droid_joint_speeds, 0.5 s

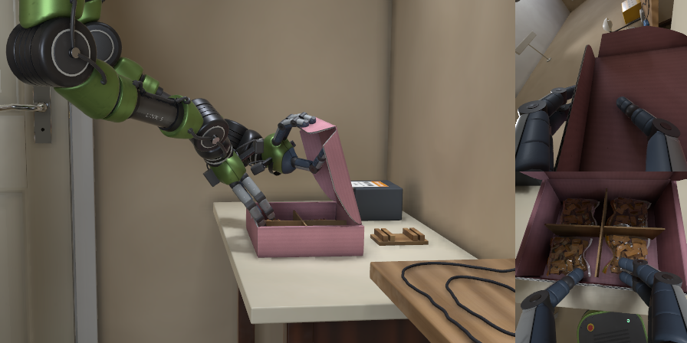R joints -29 -12 86 34 -30 89, 461 -26 60, 57 -6 -82, -10 -100 0, 50, tips 0 -34 146, 12 33 146, -12 34 147. L joints -8 11 51 98 -43 -141, 572 -42 206, 32 -88 36, 52 -15 -84, 49, tips 0 31 145, 12 -38 148, -12 -34 146. Torso joints 782. Base. Camera -86 -1463 366, 35 93 -14, 94 -35 1

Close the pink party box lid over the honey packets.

[0.00, 0.00, 0.01, 0.00, 0.00, 0.01, 0.60, 0.000, -0.001, -0.002, 0.000, 0.000, 0.000, 0.000, -0.001, -0.002, 0.00, 0.02, -0.06, 0.08, -0.02, -0.10, 0.70, 0.000, -0.014, -0.002, 0.000, -0.006, -0.001, 0.000, 0.000, 0.000, 0.000, 0.000, 0.000, 0.000]
